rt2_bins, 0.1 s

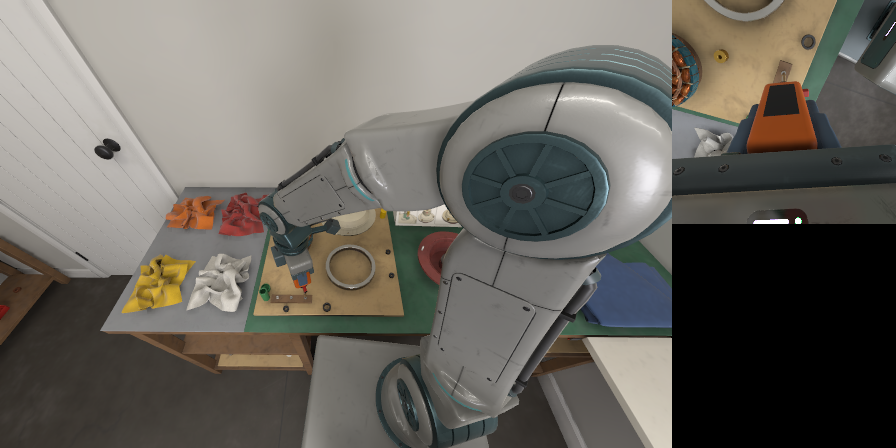R 283 277 182, 1 0 -100, -87 -49 -1, 42. Base. Camera 0 158 717, 64 7 -77, 10 -99 0

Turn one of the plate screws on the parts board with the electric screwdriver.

0 128 128 128 127 128 128 181 128 128 128
